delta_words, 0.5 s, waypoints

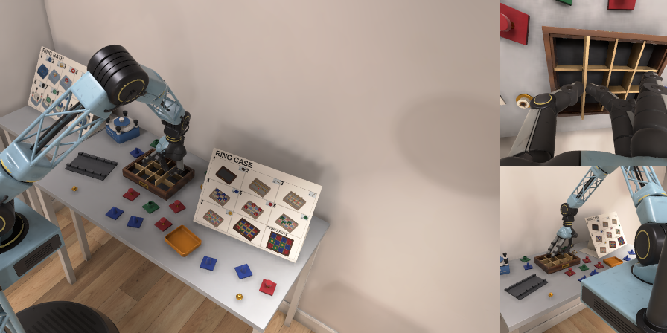R -214 1122 1227, -12 99 6, -84 -13 52, 0, tips 0 -10 175, 30 108 170, 0 10 178, -30 101 174. Camera 1987, 7 65 75, 99 -11 0

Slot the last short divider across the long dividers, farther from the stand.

R down 2t500517492i500500500m500472485r500500500
